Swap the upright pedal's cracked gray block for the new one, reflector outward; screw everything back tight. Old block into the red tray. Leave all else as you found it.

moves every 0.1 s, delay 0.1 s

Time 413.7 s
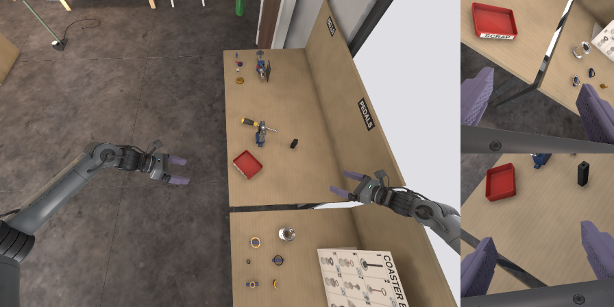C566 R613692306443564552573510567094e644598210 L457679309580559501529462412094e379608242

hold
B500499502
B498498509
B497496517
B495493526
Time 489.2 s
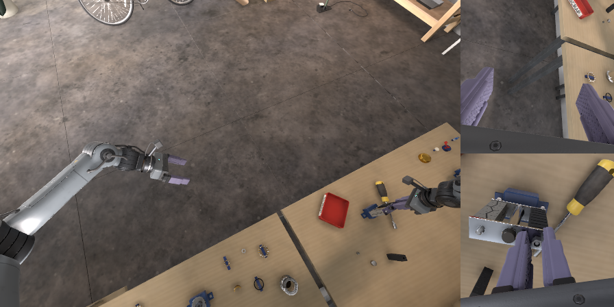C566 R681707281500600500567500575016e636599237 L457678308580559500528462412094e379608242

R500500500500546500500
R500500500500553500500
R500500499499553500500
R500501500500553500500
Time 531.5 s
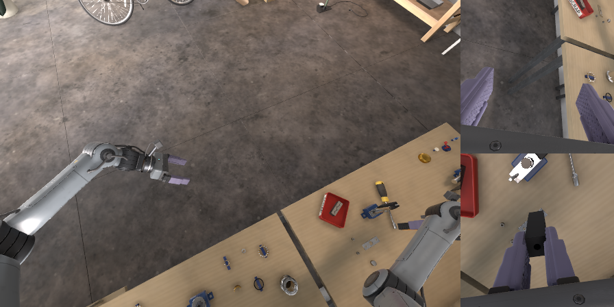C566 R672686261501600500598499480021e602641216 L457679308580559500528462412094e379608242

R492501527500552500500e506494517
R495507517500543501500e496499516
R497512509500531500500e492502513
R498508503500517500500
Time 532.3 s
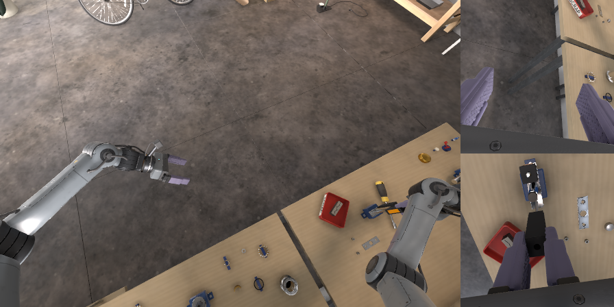C566 R667689274500600500544500410021e603639225 L457678308580559500528462412094e379608242

R500502501
R500505501
R500505500
R500505500500500499500
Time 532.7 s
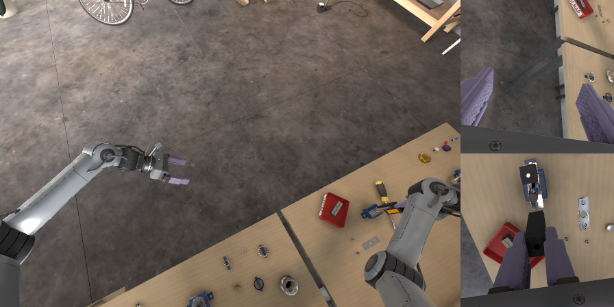C566 R667690274500600500544500410021e602639226 L457678308580559500528462412094e379608242

R500506500
R500507500
R500504500
R500501500
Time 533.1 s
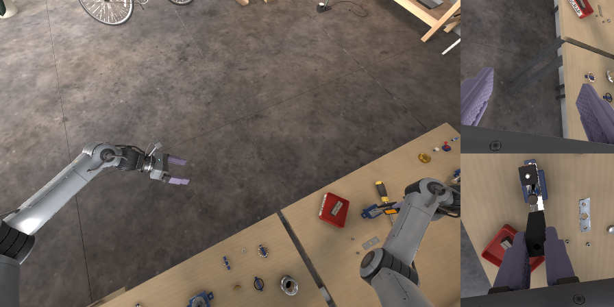C566 R667693274500600500544500410021e601640228 L457678308580559500528462412094e379608242

hold
hold
R501513500
R501527500
R500534500
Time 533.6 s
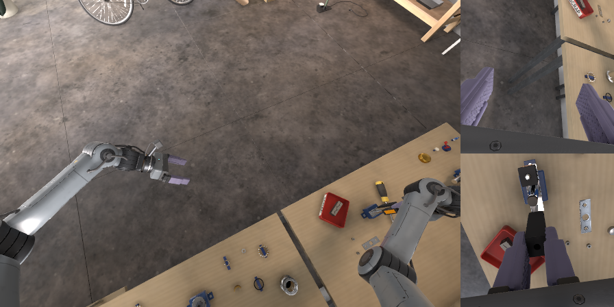C566 R668695274500600500544500410021e599640230 L457679308580559500528462412094e379608242

R500533500
R500528500
R500521500500500500520
R500512500
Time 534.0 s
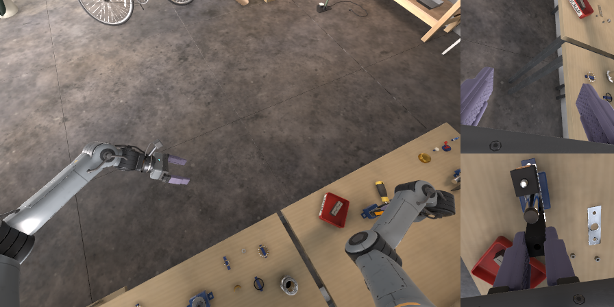C566 R668710274500600500544500410021e593639239 L457678308580559500528462412094e379608242

hold
hold
hold
hold
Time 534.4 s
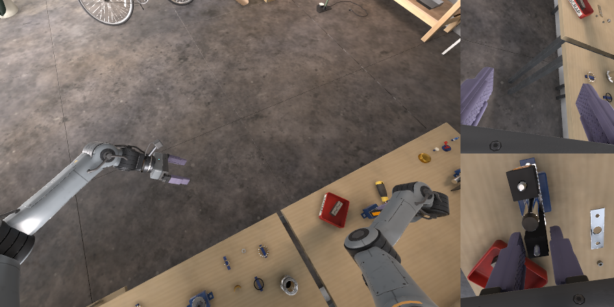C566 R668713274500600500544500410037e593638241 L457679308580559500528462412094e379608242

hold
hold
R500485499
R500471498
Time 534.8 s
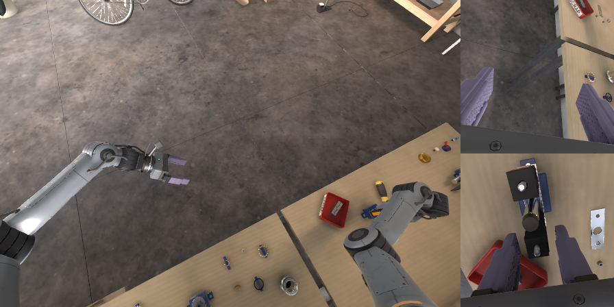C566 R667712274500600500544500410041e593638241 L457678308580559500528462412094e379608242

R501473494
R499484486
R497500473
R496515462
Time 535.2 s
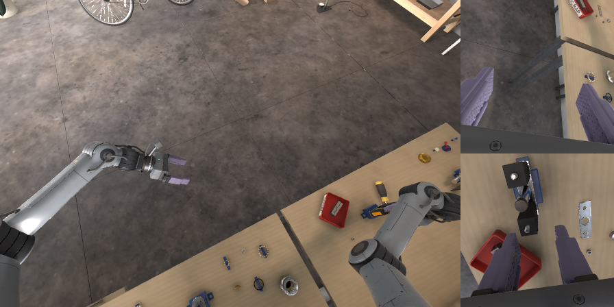C566 R667702269501600500544500410041e595640233 L457678308580559500528462412094e379608242

R496530456e477511489
R497540457
R497547462
R497548470
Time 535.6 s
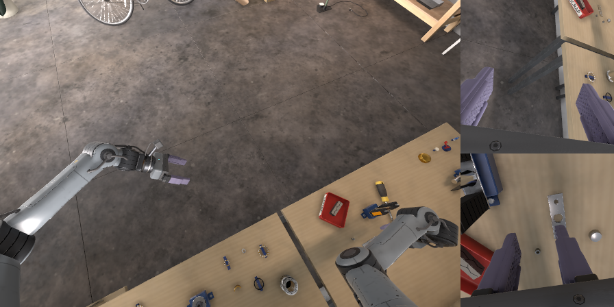C566 R666717251500600500544500410041e588645228 L457679308580559500528462412094e379608242

R498542479
R499534487
R500519495
hold
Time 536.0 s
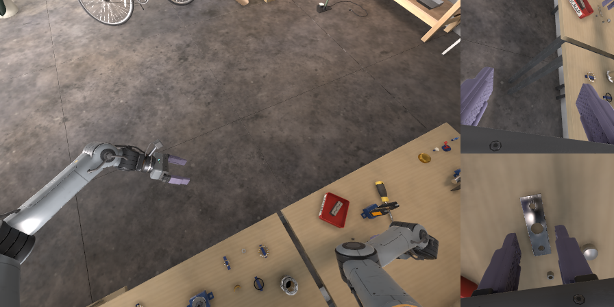C566 R665734242499600500544500410041e587644232 L457679308580559500528462412094e379608242

R500500500
hold
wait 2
R500508501
R499516501
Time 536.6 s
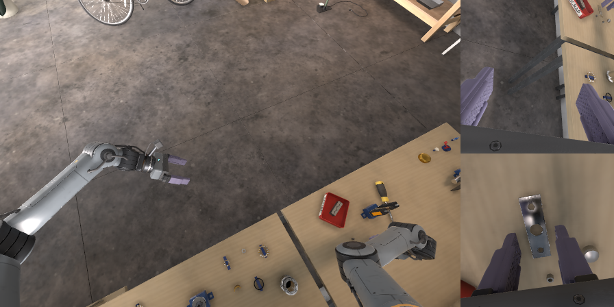C566 R665734242500600500544500410041e587644232 L457679308580559500528462412094e379608242

R499517500
R500513500
R500508501
R500504501
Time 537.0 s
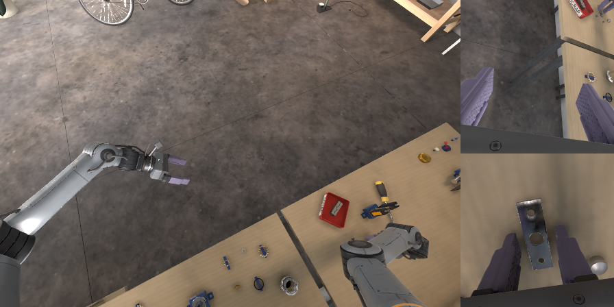C566 R665741242500600500544500410041e589643233 L457679308580559500528462412094e379608242

R500502500
hold
hold
R500501500500500500460
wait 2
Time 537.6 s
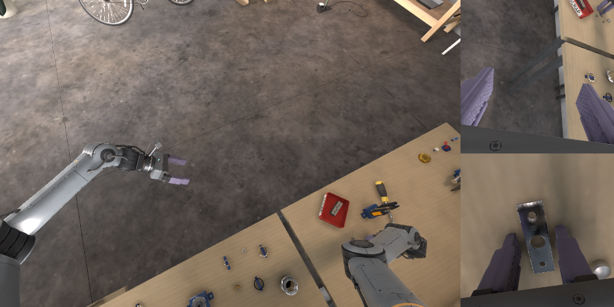C566 R665742242500600500544500410041e590642233 L457679308580559500528462412094e379608242

hold
hold
hold
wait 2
R500481499e489505496
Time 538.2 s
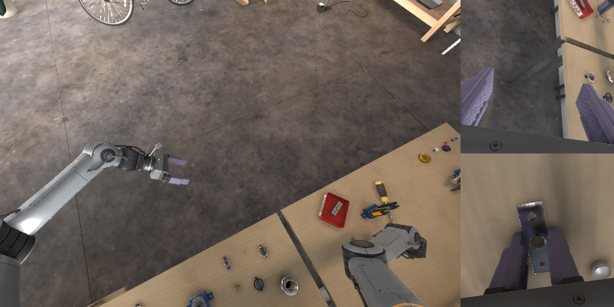C566 R665742243500600500544500410025e590642233 L457679308580559500528462412094e379608242

R501460501e482508493
R502447509
R505441517
R508443529
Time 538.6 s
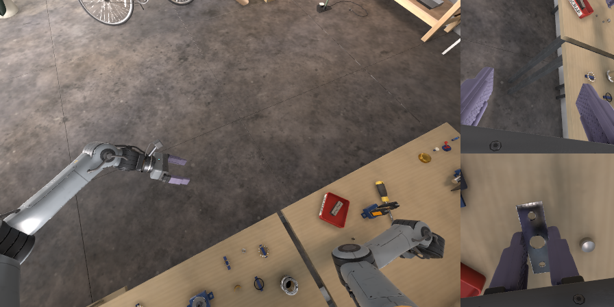C566 R666724245501600500544500410025e585645231 L457679308580559500528462412094e379608242

R510451538
R513461547
R514472551e526484519
R513484547
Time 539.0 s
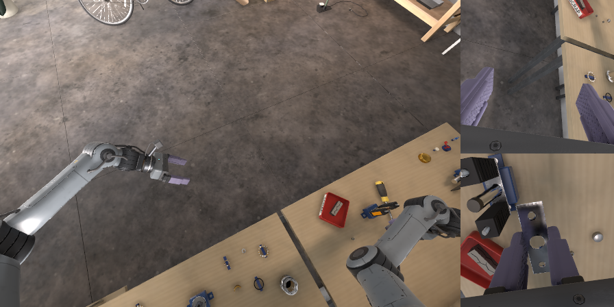C566 R671704263500600500544500410025e594642229 L457679308580559500528462412094e379608242

R510495538
R507505524
R504511512
R501508504
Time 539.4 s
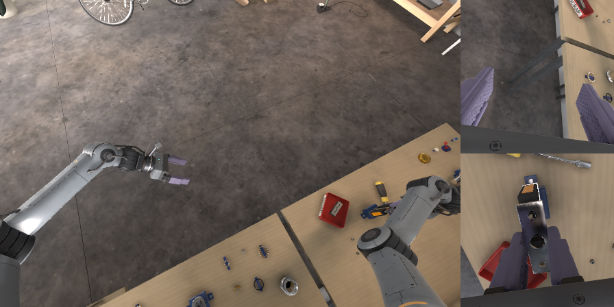C566 R674703277499600500544500410025e600635241 L457679308580559500528462412094e379608241

R500502501500500499500
R500500500
hold
hold
R500502501
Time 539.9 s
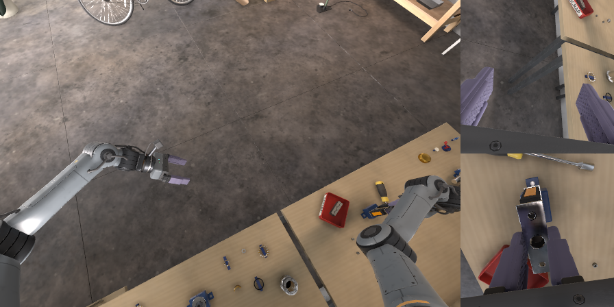C566 R674705277500600500544500410025e600634242 L457679308580559500528462412094e379608242

R501505501
R501505501
R501505500
R500507500
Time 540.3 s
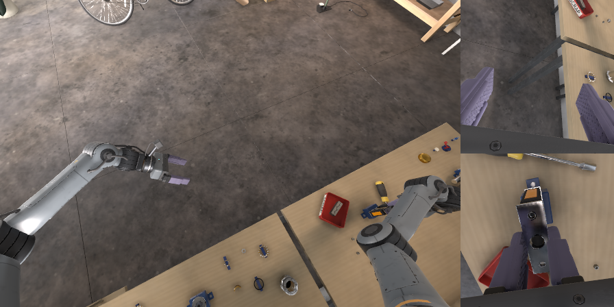C566 R675706278500600500544500410025e600634243 L457679308580559500528462412094e379608242

R500509500
R500510499
R499504499
R499502500
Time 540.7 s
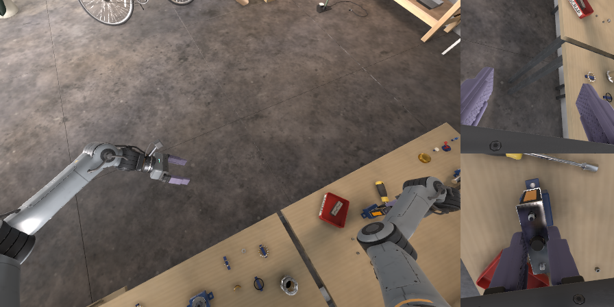C566 R675709278500600500544500410026e600633244 L457679308580559500528462412094e379608242

hold
hold
R500503500
hold
hold
R499503499
R499503500
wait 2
R500503499
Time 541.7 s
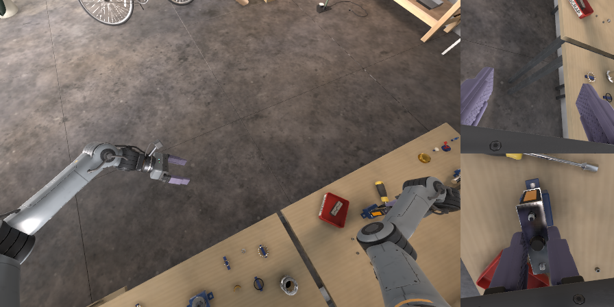C566 R675709278500600500544500410025e600633244 L457679308580559500528462412094e379608242

hold
R500502500
hold
hold
R500502500500500500511
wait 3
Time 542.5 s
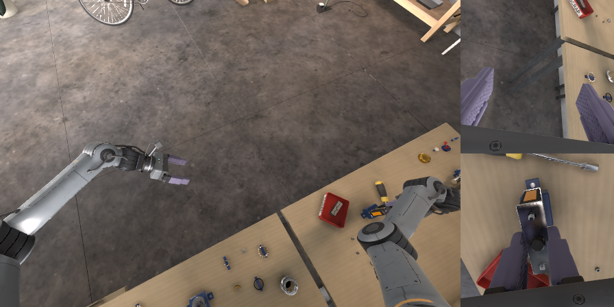C566 R675709278500600500544500410025e600633244 L457679308580559500528462412094e379608242

hold
hold
hold
hold
hold
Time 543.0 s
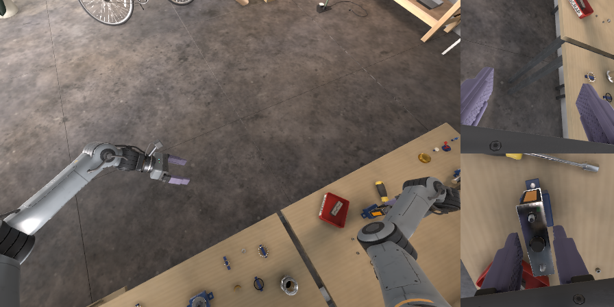C566 R675709278500600500544500410036e600633244 L457679308580559500528462412094e379608242

R500488500
R499478499500497500484
R498483496500481500500
R495493491500464500500
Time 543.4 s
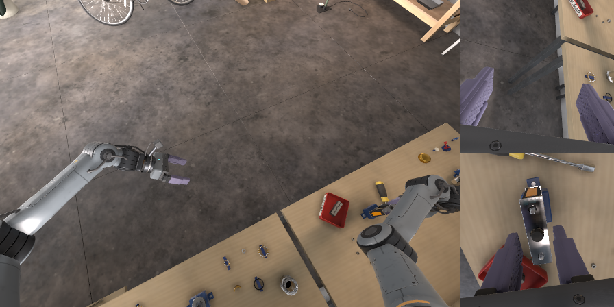C566 R675703277500600500549500413036e600634243 L457679308580559500528462412094e379608242

R490501485500455500500
R487504481500451500500
R485507476500450501500
R484510473500450501500
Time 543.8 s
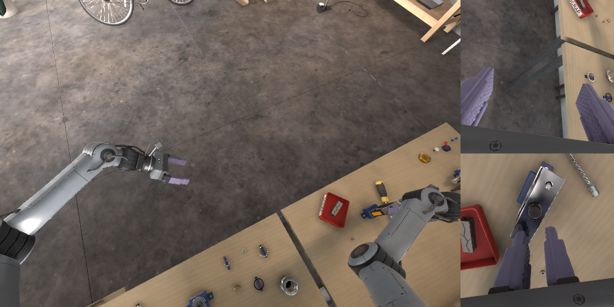C566 R670703270500600500594499466020e595641231 L457679308580559500528462412094e379608242

R483512471500449500500
R482513471500449500500
R483515472500450500500
R484516473500450500500
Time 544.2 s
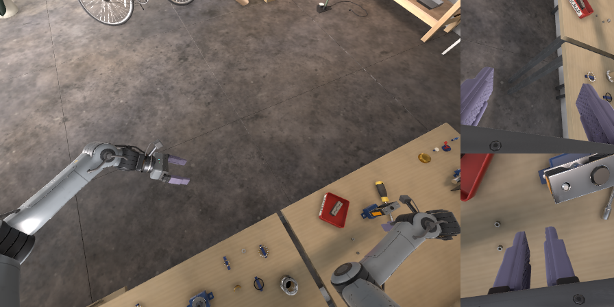C566 R662709257500600500591500542020e584648219 L457679308580559500528462412094e379608242

R483517474500449500500
R484519474500449500500
R484520475500449501500
R485521476500450500500
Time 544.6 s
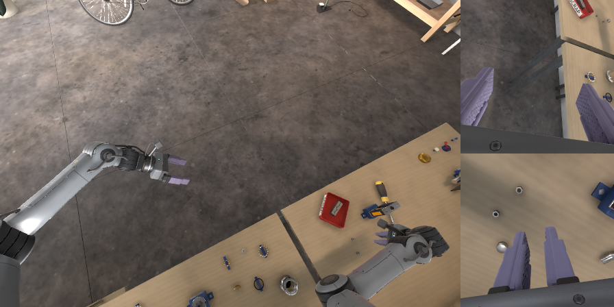C566 R655717246500600500534500594020e573650211 L457679308580559500528462412094e379608242

R487522478500450500500e492501482
R487522480500449500500
R490520483500449500500
R491520487500450501500
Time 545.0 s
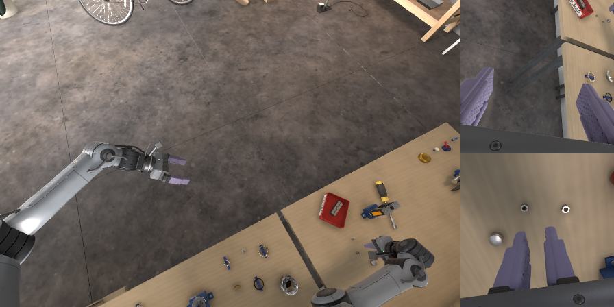C566 R649726236501600500458500591020e569651204 L457679308580559500528462412094e379608242

R494517490500450500500
R496513492500453500500
R497507495500471501500
R499502499
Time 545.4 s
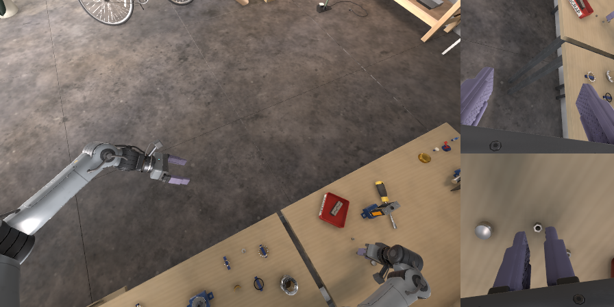C566 R647733231500600499409500540020e574649194 L457679308580559500528462412094e379608242

hold
R500500500500500500500
R500501500
R500509501500501500500
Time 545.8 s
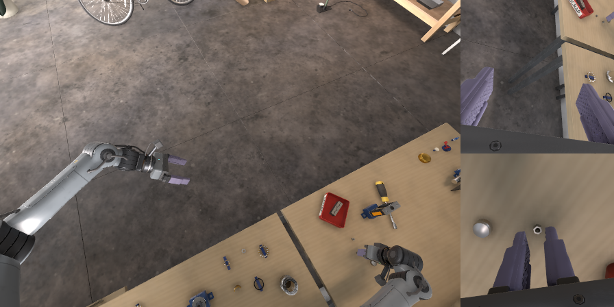C566 R647734232500600500407500537020e575649193 L457679308580559500528462412094e379608242

R500517501500502500500
R500518500
R500514499
R500508500
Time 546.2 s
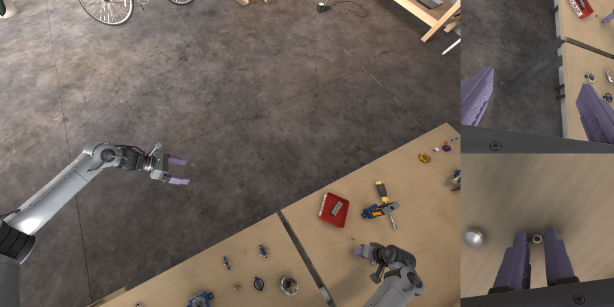C566 R646740232500600500408500538020e578648192 L457679308580559500528462412094e379608242

hold
hold
R499500500500501500480
hold
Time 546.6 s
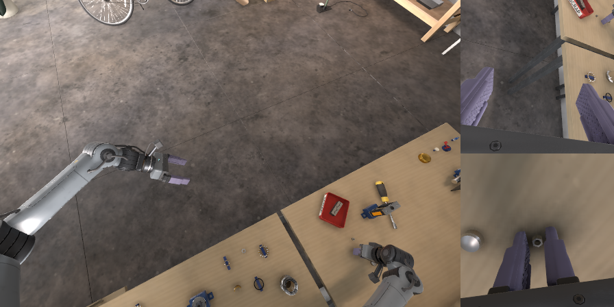C566 R646741232500600500408500539020e579648192 L457679308580559500528462412094e379608242

R500500500
hold
hold
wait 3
R500484501500488500500
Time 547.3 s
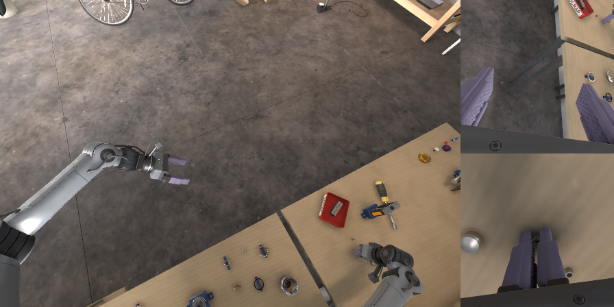C566 R646742232500600500408500539009e578648192 L457679308580559500528462412094e379608242

R501468502500475500500
R503460504500462500500
R504458508500452500500
R507458513500447500500e517500518
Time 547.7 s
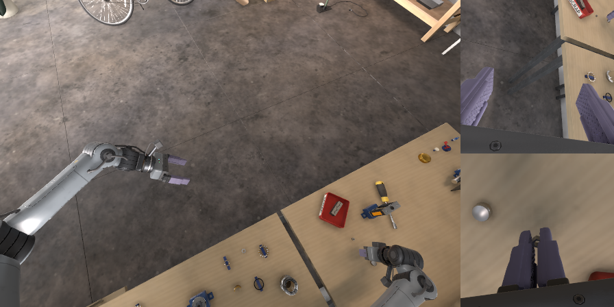C566 R647730233501600500400501505009e578648191 L457679308580559500528462412094e379608242

R510461518500447501500e513503540
R512468522499451501500e506503557
R511474525499455500500e500501559
R513477527499454500500e503497550
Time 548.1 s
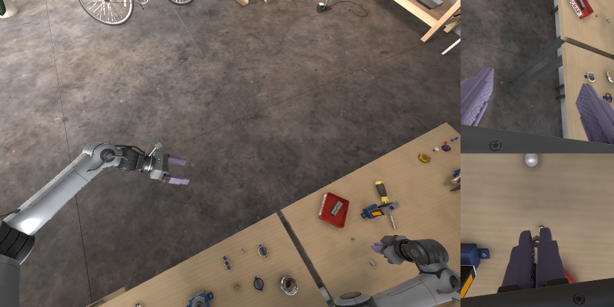C566 R651713240500600500425501434009e583649206 L457679308580559500528462412094e379608242

R516479531499450500500e510493538
R519481536500447500500e517492525
R519485538500446500500e521491514
R518490536500446500500e524491507
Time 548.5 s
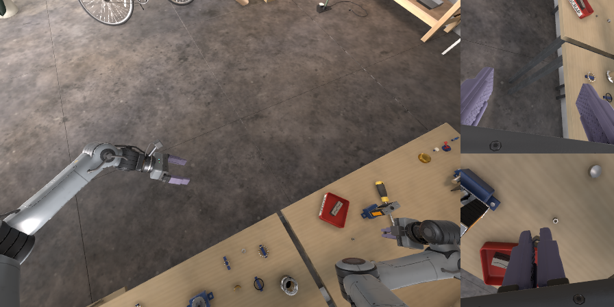C566 R659703256500600500501500400009e590645224 L457679308580559500528462412094e379608242

R517494533501446500500e525490503
R514498529501447500500e525490501
R512500524501447499500e529487498
R508505516501452500500e530486493
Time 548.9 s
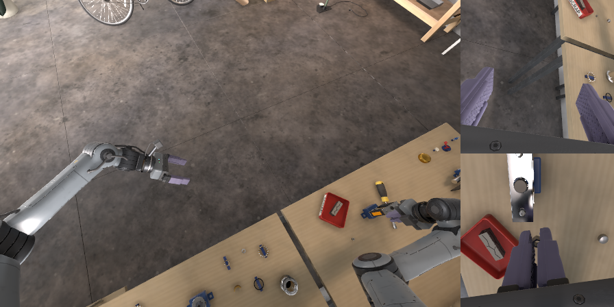C566 R665701269500600499567500426009e598641226 L457679308580559500528462412094e379608242

R505510509501463500500e525487489
R502510504501476500500
R500505501500490500500
hold
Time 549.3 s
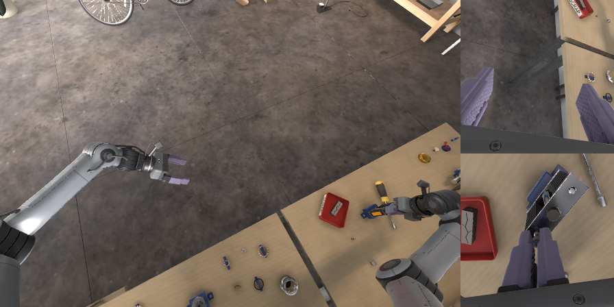C566 R667704274500600500597500474009e609636222 L457679308580559500528462412094e379608242

hold
hold
R500503500
R500505500
